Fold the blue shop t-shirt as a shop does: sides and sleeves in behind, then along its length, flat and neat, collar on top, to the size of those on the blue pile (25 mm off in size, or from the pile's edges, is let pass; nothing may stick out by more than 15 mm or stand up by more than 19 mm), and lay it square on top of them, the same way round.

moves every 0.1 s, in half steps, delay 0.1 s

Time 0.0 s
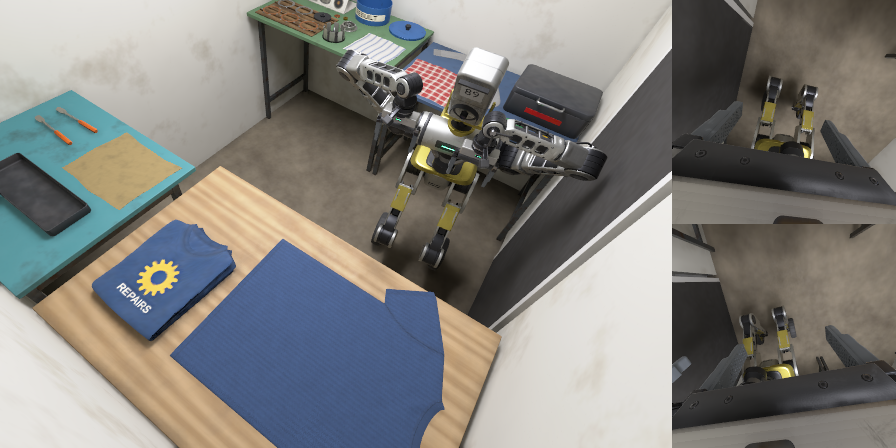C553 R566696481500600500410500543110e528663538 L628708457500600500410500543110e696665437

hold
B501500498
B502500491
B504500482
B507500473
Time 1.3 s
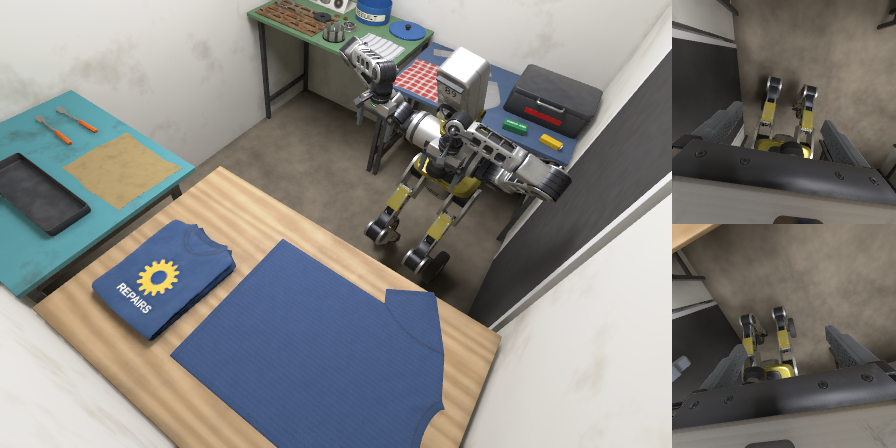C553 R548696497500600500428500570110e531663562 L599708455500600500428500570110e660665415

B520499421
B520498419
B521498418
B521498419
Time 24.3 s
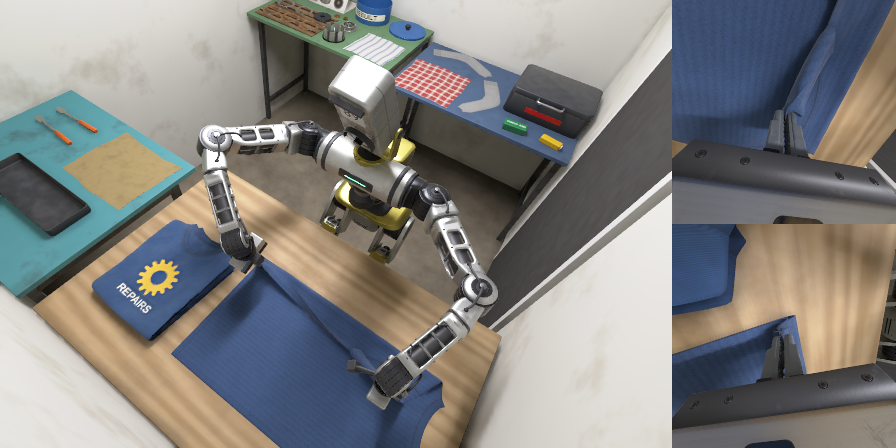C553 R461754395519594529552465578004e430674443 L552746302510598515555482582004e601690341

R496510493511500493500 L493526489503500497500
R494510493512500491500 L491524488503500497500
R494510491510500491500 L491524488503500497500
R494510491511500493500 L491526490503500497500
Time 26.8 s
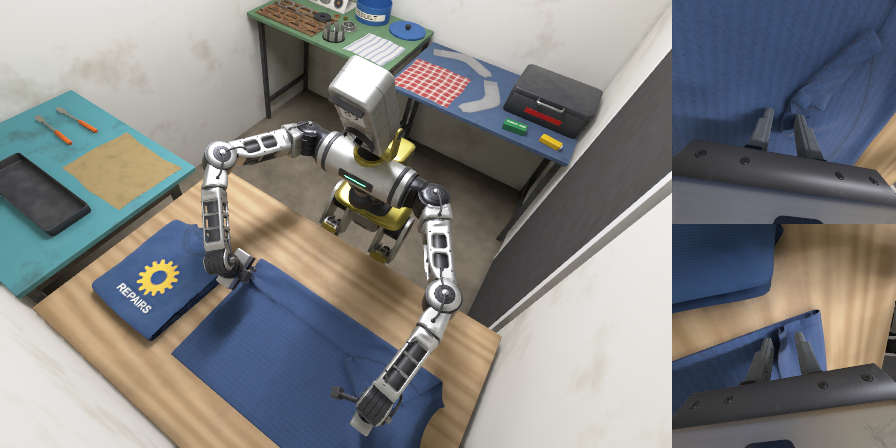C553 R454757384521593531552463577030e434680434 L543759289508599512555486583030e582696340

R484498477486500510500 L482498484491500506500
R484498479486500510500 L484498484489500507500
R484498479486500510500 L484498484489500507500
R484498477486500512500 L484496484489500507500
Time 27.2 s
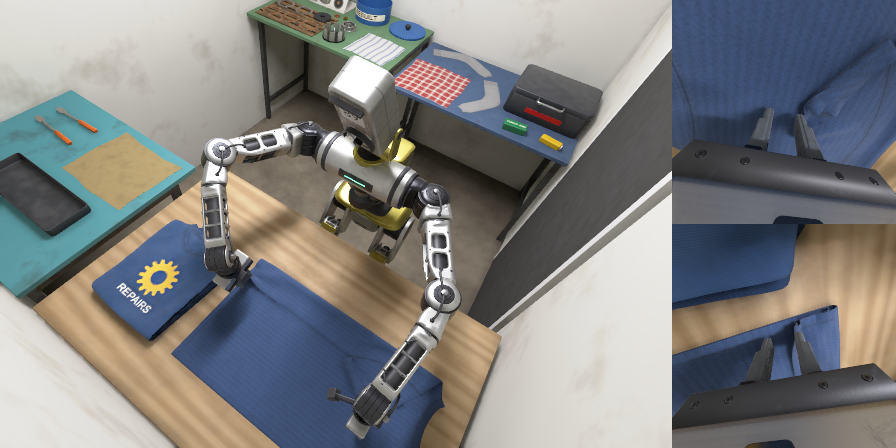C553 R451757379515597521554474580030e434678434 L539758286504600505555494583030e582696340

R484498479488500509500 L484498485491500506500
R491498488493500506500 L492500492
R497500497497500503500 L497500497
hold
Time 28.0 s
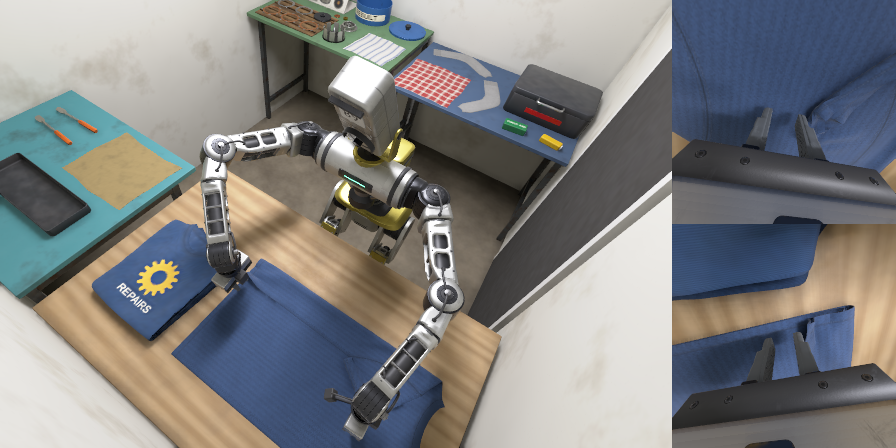C553 R449755377508599512549486586027e433676436 L537757285500600499549500587040e583695340

R513478511487466505500 L508476525500466500505
R513478511487466505500e494474526 L506478525500466500500
R514480513487466505497 L508480525502466500503
R514490515493466504500 L509488527502466501500
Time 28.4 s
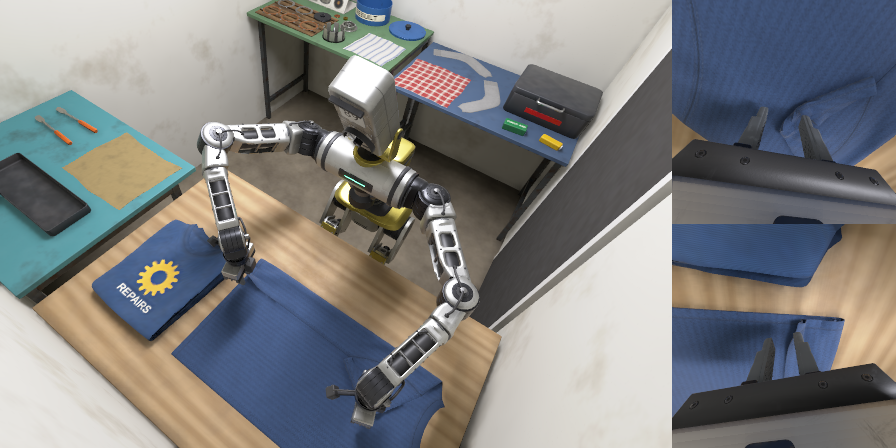C553 R452750379501600502525498597024e431671442 L539752291500600499525501597048e591693340

R515502517498466500500 L507498529500466500503e531492500
R517508518500466500500 L509504529500466500500e530494503
R517508518500466500500 L509504529500466500503e528498503
R517508518502466500500 L509504529502466500500e525502502
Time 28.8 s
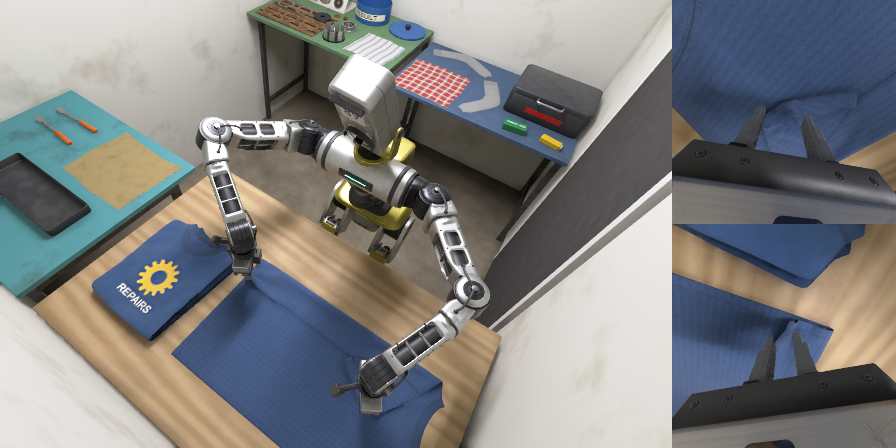C553 R455750383500600500500500600024e430669445 L541751297500600499500501600054e597691340

R517506518500466500497 L507504529502466500503e521500503
R517508520500466500500 L507502529500464500500e520500505
R517506518500464500500 L509502529500464500503e522498505
R517506518500464500500 L511504528500466500500
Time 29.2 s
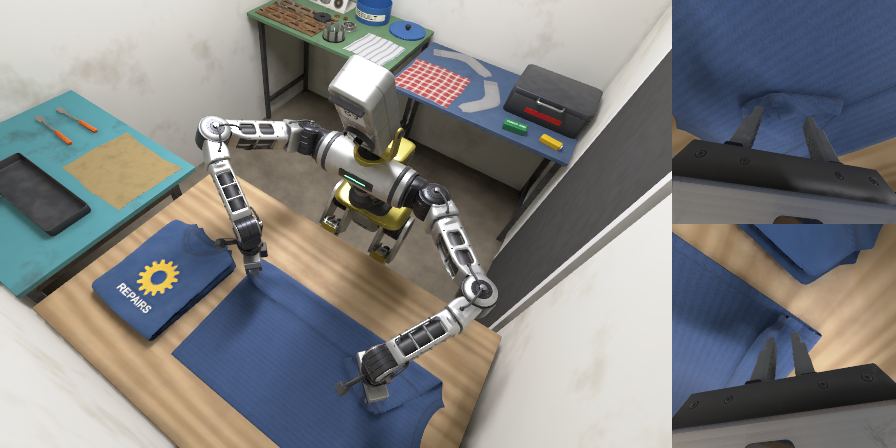C553 R459752387500600500474500596021e429670447 L542752303500600499473501596060e602691341

R516508516500466500500 L509504527500468500500
R509516512502472500500 L504514517500478500500
R503524505502476500500 L500524508502488500500
R502528501500478500500 L501530504502494500500
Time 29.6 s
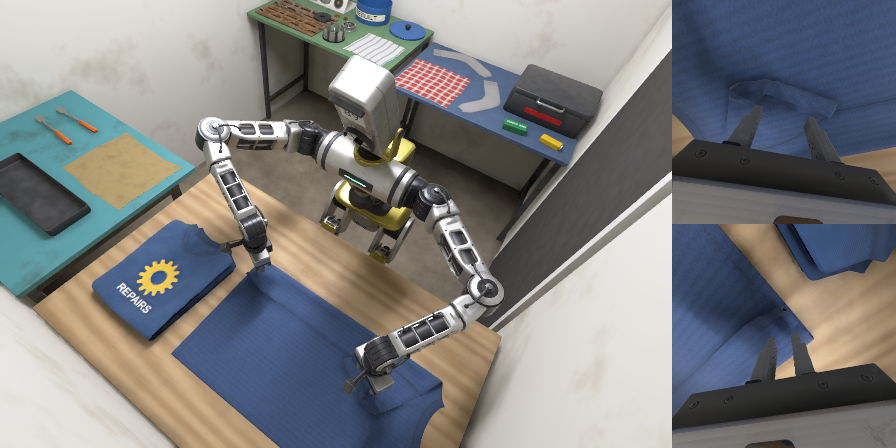C553 R461755391500600501451500587021e428672448 L543754308501600499455501589060e606692342

R500528502500478500500 L501530504500494502500
R501528504500476500500 L501530504500494502500
R500524500500478500500 L500528502500494500500
R497516495500488500497 L491518496
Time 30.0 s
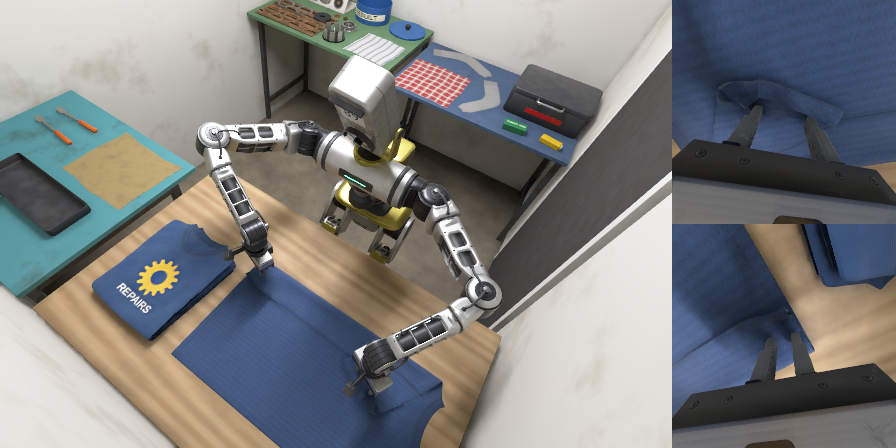C553 R462761391500600500437500577021e428675447 L544761309500600500450500587060e607694342

R491506488500496500500 L484506492
R488502484 L479500491
R490500484 L479500491
R490500484 L479500489
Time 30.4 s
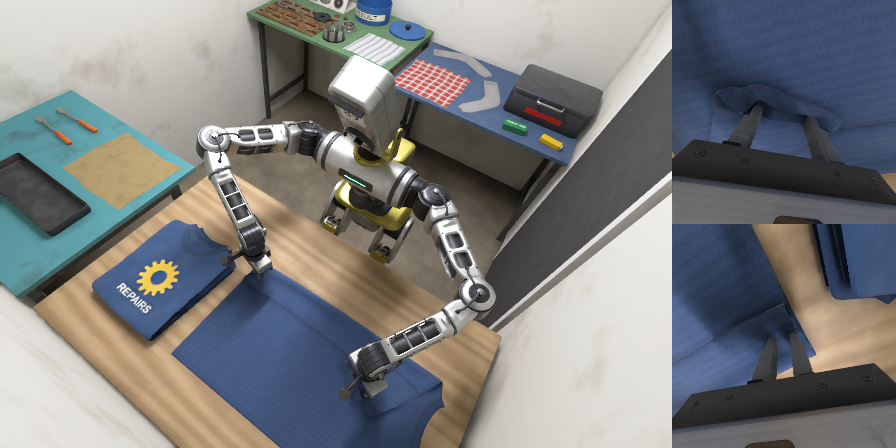C553 R460762388500600501434500575018e428677445 L540762307500600500450500586060e603695342

R488500484 L479500489
R488500484 L479500491
R490500486 L481500490
R494502491
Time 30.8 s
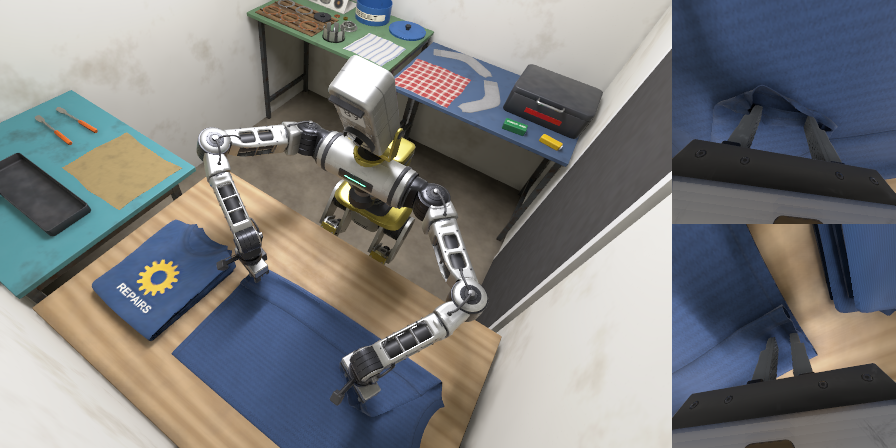C553 R458762385500600501434500575018e429678444 L535762304500600500450500586060e597696340

hold
R500500500 L500500500
hold
L498500499
R497500495e503496495 L490500494
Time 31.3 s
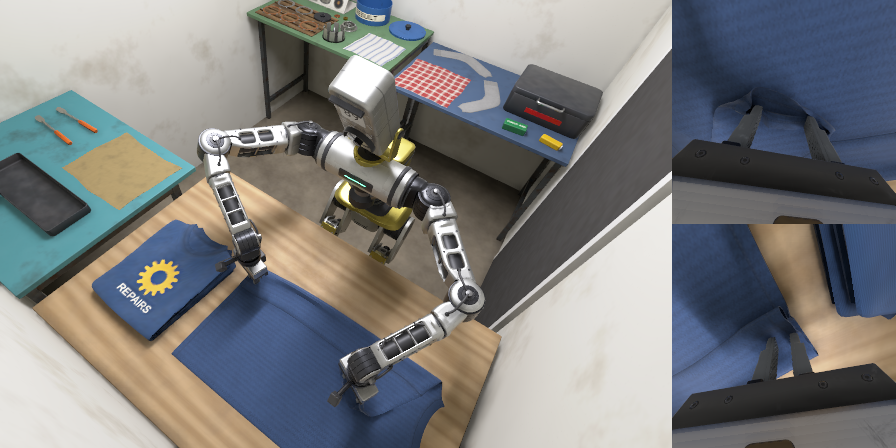C553 R457762384500600501434500575018e429678443 L535762304500600500450500586060e596696340

R493500487e504496493 L481500490
R490500484e504502491 L477502489
R488500486e502502493 L477502489
R490500486 L479500489
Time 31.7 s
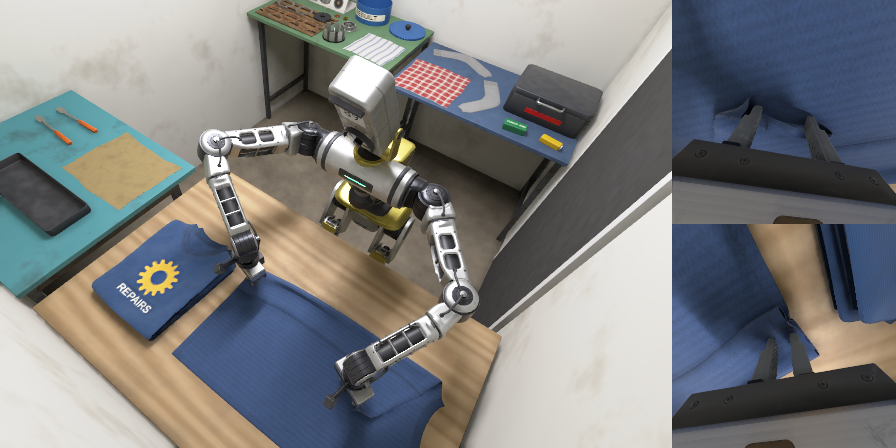C553 R456762382500600501434500575018e430678442 L531762302500600500450500586060e591696340

R490502486 L479500489
R490502486 L479500489
R490500486 L477500489
R490500486 L477500489
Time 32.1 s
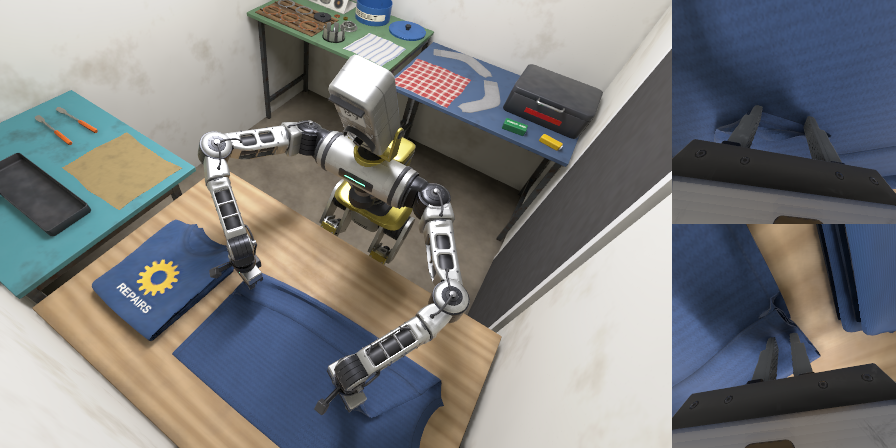C553 R454762379500600501434500575018e430678440 L527762300500600500450500586060e586697340

R490500486 L479500489
R488500486 L479500489
R490496486 L479498489
R494478491 L484480492
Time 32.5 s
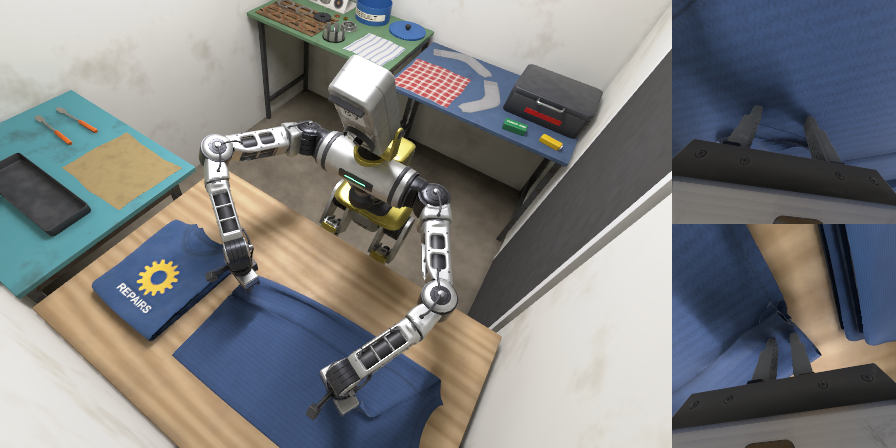C553 R452762376500600501434500575018e431679439 L522762297500600500450500586060e579697340

R497458495 L491458496e492472500
R500446498 L495446497
R500450498 L497450497
R500470500 L498470499
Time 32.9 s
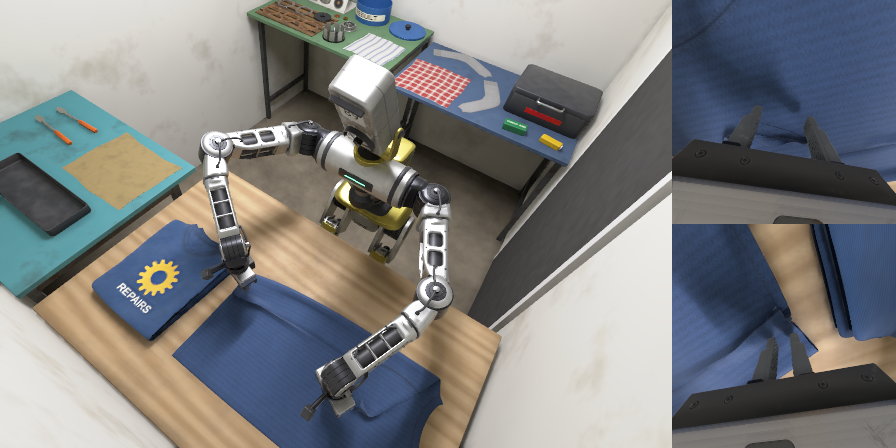C553 R451754374500600500434500575018e431676439 L520755296500600500450500586060e576693340

hold
R500500500
hold
R500500500
hold
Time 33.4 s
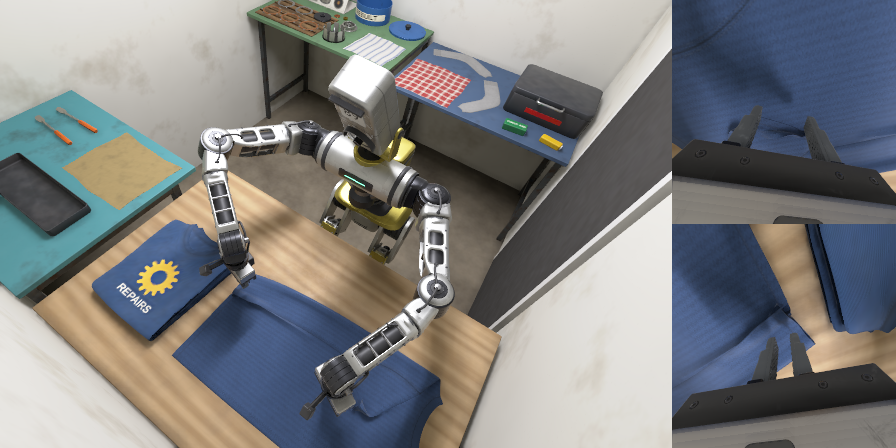C553 R451750374500600501434500575018e431674440 L519751296500600500450500586060e576691340

R509500496 L504500499500498500495
R541500482500498500500 L519500501499496502500
R570500468500494500500 L533500502497492503494
R581500463500494500500e535496450 L537500501497490503500
R580500466498494500500e541490449 L536500503497490503495
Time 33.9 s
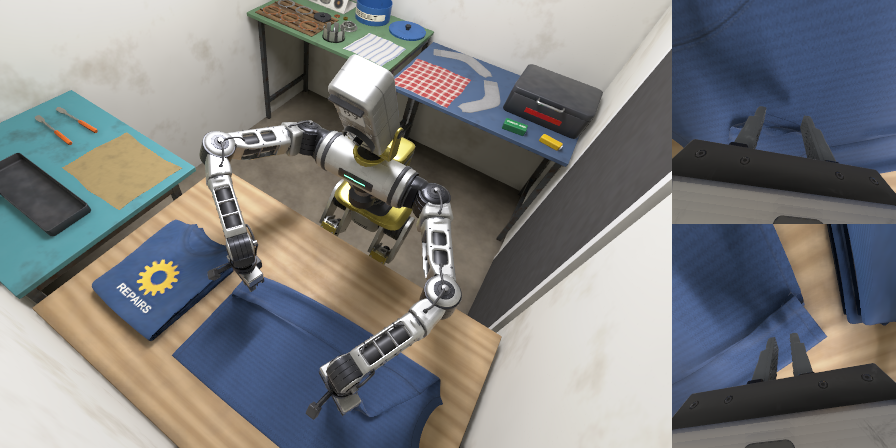C553 R459750371500600501432500574018e434674435 L523751296499600498447501585050e582691340

R580500466498494500500 L536498503497492503500
R581498463500494500500 L538498503497492503495
R581500463500494498500 L535500501499490502500
R580502464500494498500 L536502503499490502500
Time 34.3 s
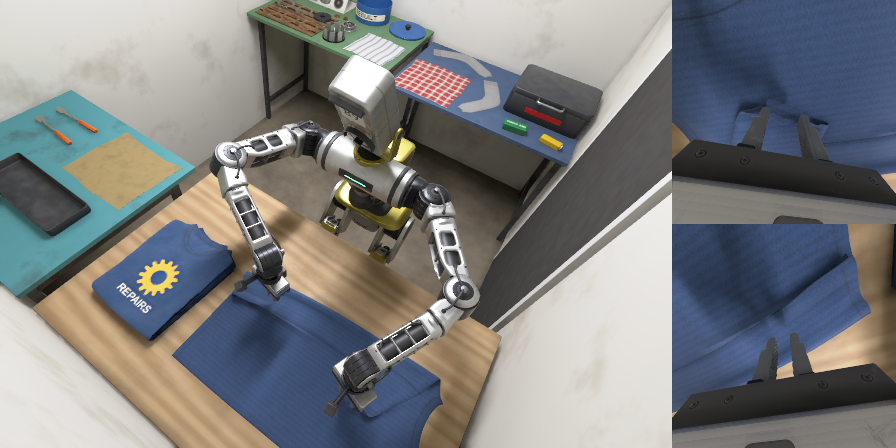C553 R477750364500600500429499571018e444674424 L531751297497600495441502581040e592691340

R578504464500494500500 L532504506497492503500
R580508464 L531508507497494505500
R579508462498494500500 L529508507497494503500
R577508462498494500500 L529508507497494503497
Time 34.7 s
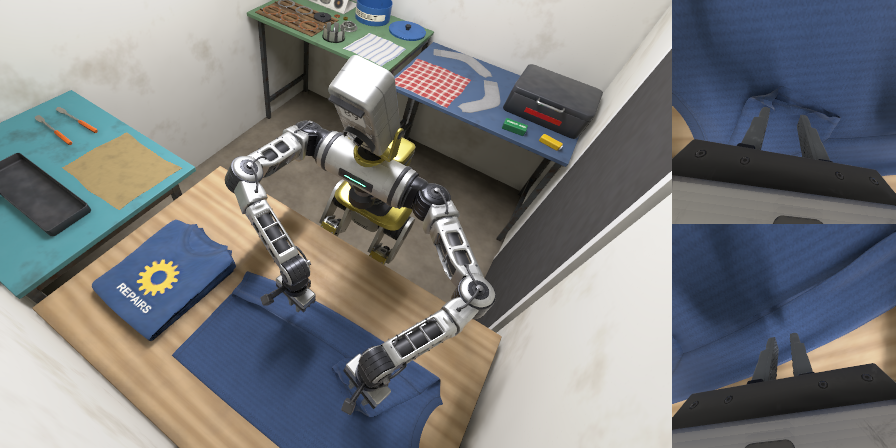C553 R497752355500600501426500568018e460677411 L539752298495600493436502576040e604692342

R577508462500494500500 L527510508497492503500
R579508462500494498500 L529510507497492503497
R579510462498494499500 L529508507497494503500
R568512467498496500500 L525508508499494502500
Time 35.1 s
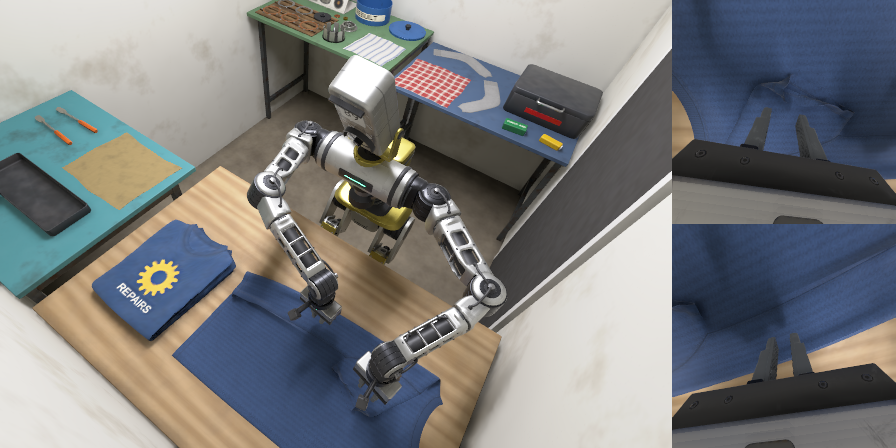C553 R512753348500600501423500564018e472681406 L544753300493599489432503573035e609692343

R540520480 L516512504
R514528490 L505516503
R503532495 L500518502
R503526497 L500516502e498498499
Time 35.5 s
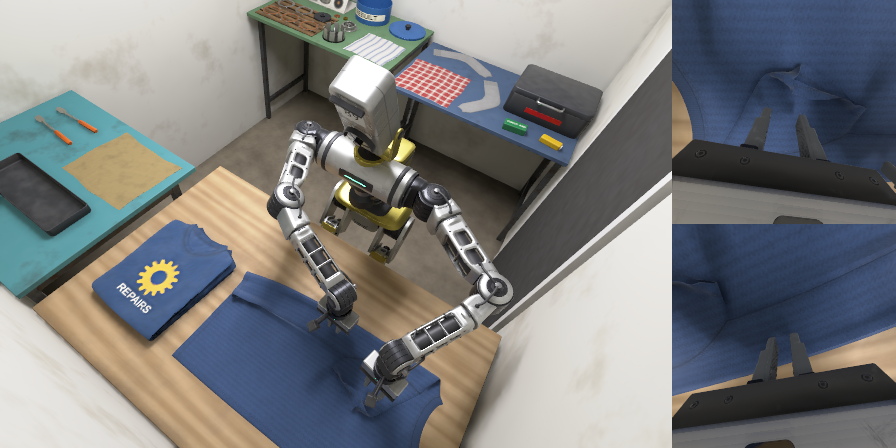C553 R522757344500600500422500563018e483686403 L548756301493599488430503571035e613693345

R502514500500498500500
hold
hold
hold
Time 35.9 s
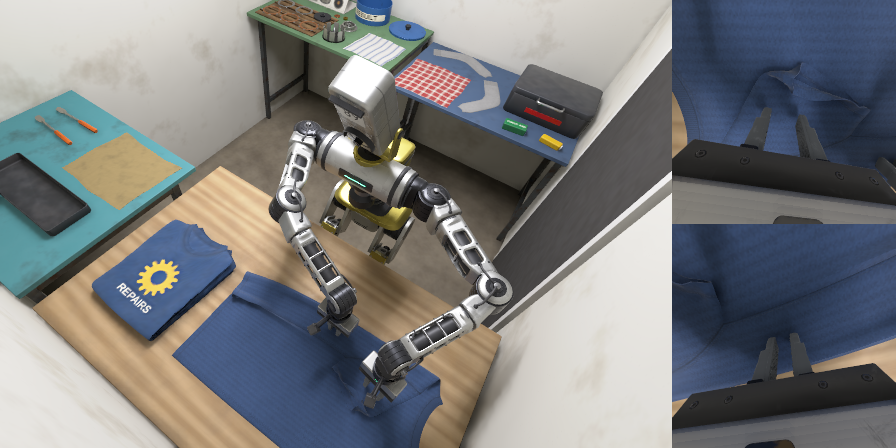C553 R522761344500600500422500562018e484689402 L548758302493599489430503571035e613693345

R500502498
hold
R500502500
R500502502
hold
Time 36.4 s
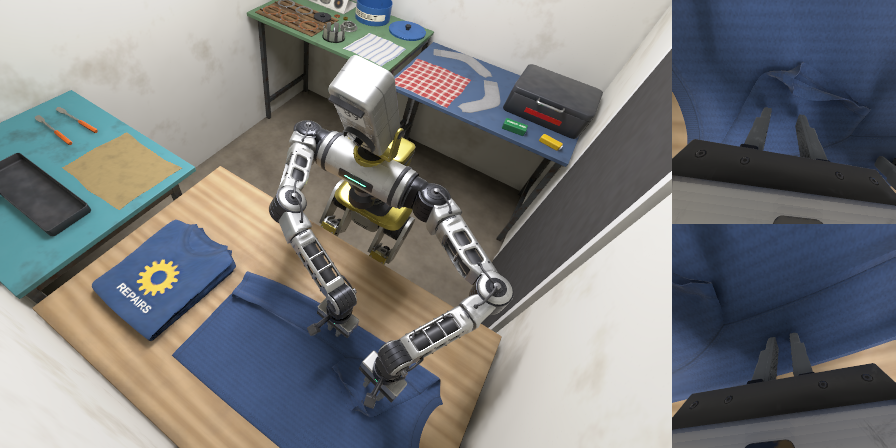C553 R522761343500600500422500562018e484689402 L548758302493599489430503571035e613693345

R500502500
hold
R500502500
R500502500
hold
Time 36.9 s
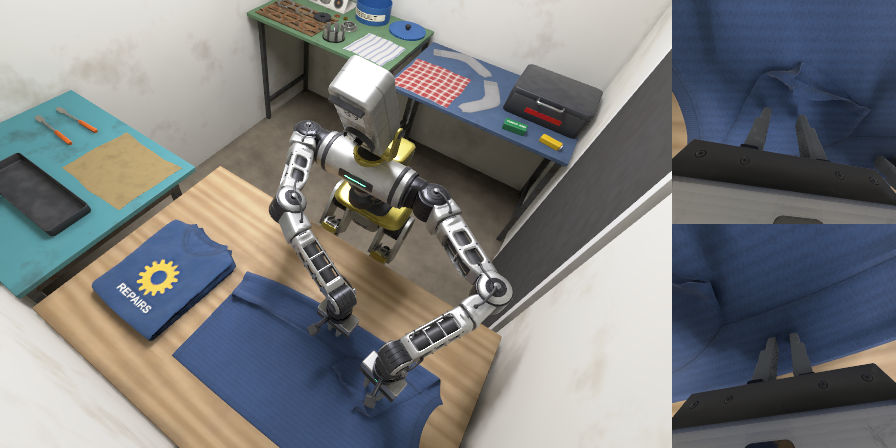C553 R522762344500600500422500562018e484689402 L548758302493599489430503571035e613693345

hold
R500502500
R500506500
R500508500
hold
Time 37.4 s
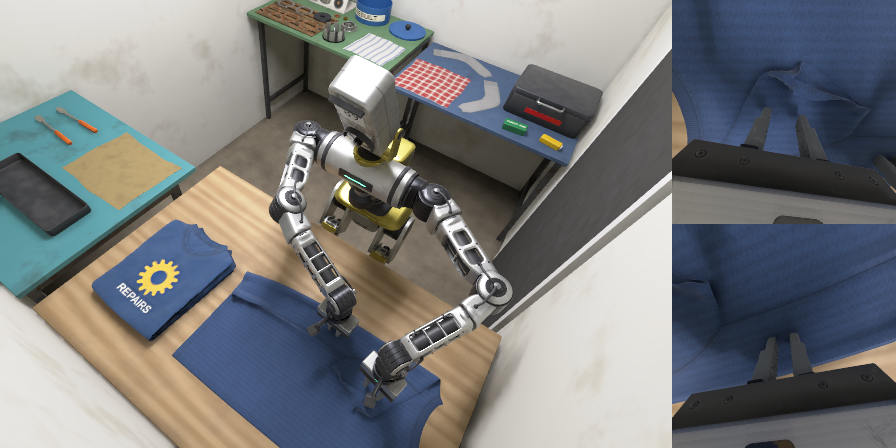C553 R522762344500600500422500562018e484690402 L548758302493599489430503571035e613693345

hold
R500502500
R500504500
R500506500
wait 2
L502508500500498502495
L504514499500496502489
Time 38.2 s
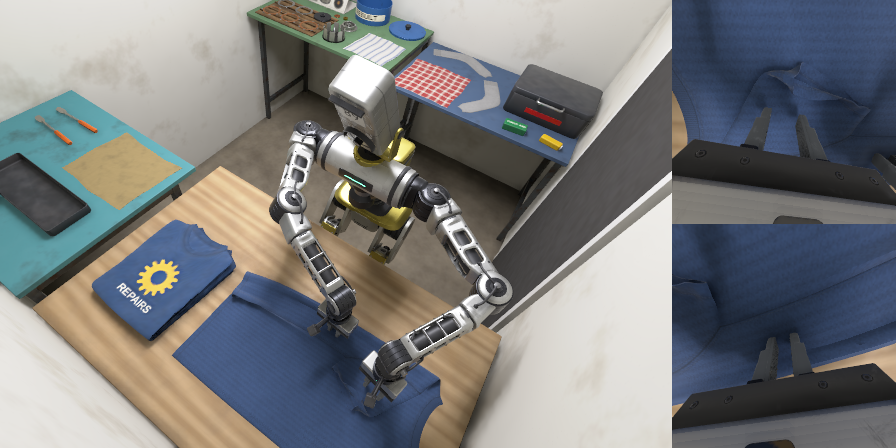C553 R522763344500600500422500562018e484690402 L548758302493599489430503571034e613693345

L504514501500494502500
R500506500 L502514501500494502496
L502514501500494500500
L500514500500494500500
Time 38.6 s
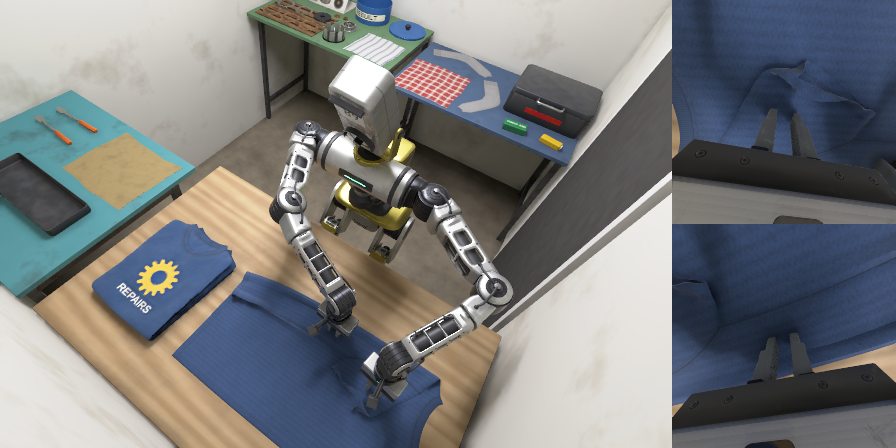C553 R522763344500600500422500562018e484690402 L549761302492599489427502569020e614694345

L492508492
L486504485
L483500482
R500506500500500500503 L483500480
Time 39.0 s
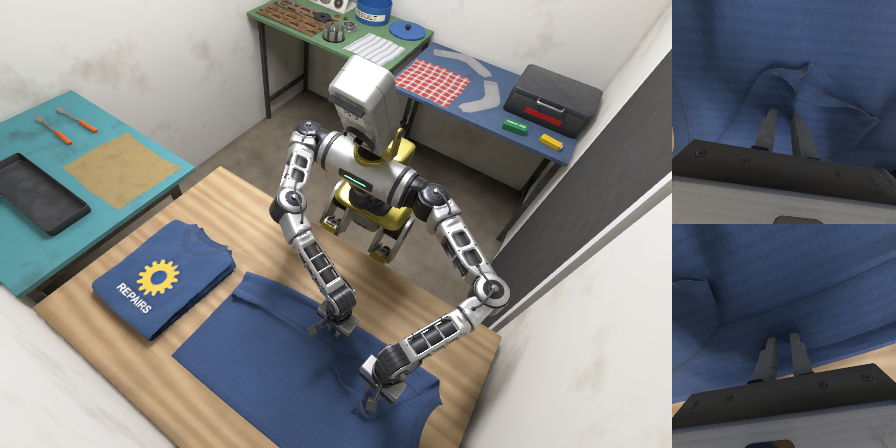C553 R522763343500600500422500562018e484690402 L547763300492599488425502567020e612695344

L483502480499500502500
L483502482
L483500480
L481500480498500500500
